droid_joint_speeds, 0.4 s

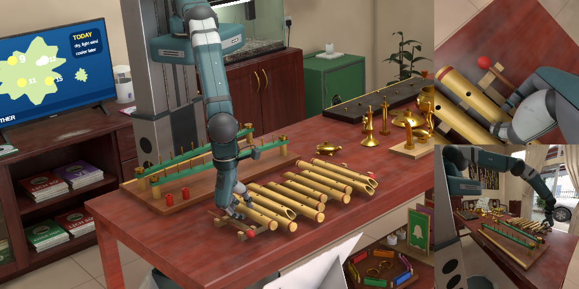R joints 43 86 46 47 61, 541 -402 823, 15 58 -80, -20 -77 -60, 9, tips 15 29 124, 15 62 125, 7 44 65. Torso joints 801. Base. Camera 1426 -1499 1551, -61 70 -36, 77 63 -10

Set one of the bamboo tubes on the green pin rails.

[0.04, -0.61, 0.68, -0.07, -0.04, 1.00, 0.000, 0.000, 0.000, 0.000, 0.000, 0.000, -0.002, 0.003, -0.005, 0.000, 0.000, 0.000, 0.000]
